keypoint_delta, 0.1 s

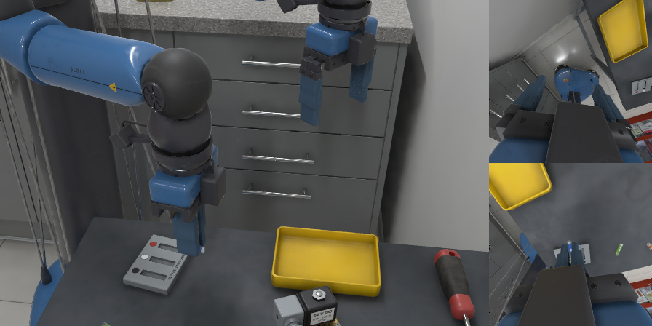R -68 509 556, 2 100 -1, -31 0 -95, 9. L 131 414 747, 0 100 0, -75 0 -66, 94. Camera 573, 0 57 82, 100 0 0

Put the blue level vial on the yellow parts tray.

R551496507503500493506500502 L501500500
